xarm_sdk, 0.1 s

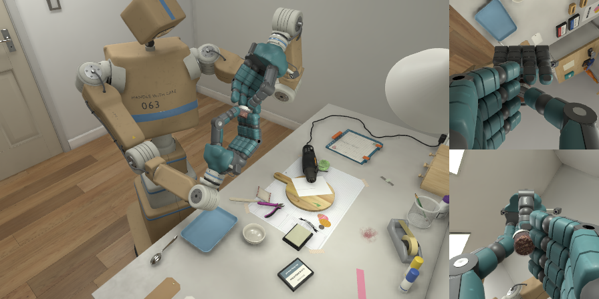R 546 134 1160, -30 61 73, 21 79 -58, 20, tips 0 -27 179, 43 19 184, 14 19 184, -14 19 184, -43 19 184. L 534 170 1199, 30 -61 -73, 93 2 37, 5, tips 0 14 176, 43 -17 182, 14 -17 182, -14 -17 182, -43 -17 182. Camera 1215 -252 1605, -72 36 -59, 44 90 0
right.set_servo_cartesian([546.1, 134.1, 1160.4, -38.4, -21.5, 1.4])
right.set_gripper_position(106)
right.move_thumb(0.0, -26.7, 178.6)
right.move_index(42.7, 18.6, 183.7)
right.move_middle(14.2, 18.7, 183.7)
right.move_ring(-14.2, 18.6, 183.7)
right.move_little(-42.7, 18.5, 183.6)
left.set_servo_cartesian([534.3, 170.1, 1199.1, 153.2, 35.3, 75.1])
left.set_gripper_position(25)
left.move_thumb(0.0, 13.5, 175.8)
left.move_index(42.7, -16.8, 181.7)
left.move_middle(14.2, -16.9, 181.7)
left.move_ring(-14.2, -16.8, 181.7)
left.move_little(-42.7, -16.8, 181.7)

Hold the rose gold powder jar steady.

right.set_servo_cartesian([544.9, 138.1, 1163.1, -38.7, -21.3, 1.8])
right.set_gripper_position(24)
right.move_thumb(0.0, -0.6, 168.0)
right.move_index(42.7, 5.4, 178.8)
right.move_middle(14.2, 5.5, 178.8)
right.move_ring(-14.2, 5.4, 178.8)
right.move_little(-42.7, 5.4, 178.7)
left.set_servo_cartesian([533.3, 169.7, 1199.0, 153.2, 35.4, 74.9])
left.set_gripper_position(207)
left.move_thumb(0.0, 35.1, 181.0)
left.move_index(42.7, -30.4, 183.8)
left.move_middle(14.2, -31.3, 183.8)
left.move_ring(-14.2, -31.2, 183.8)
left.move_little(-42.7, -30.4, 183.8)
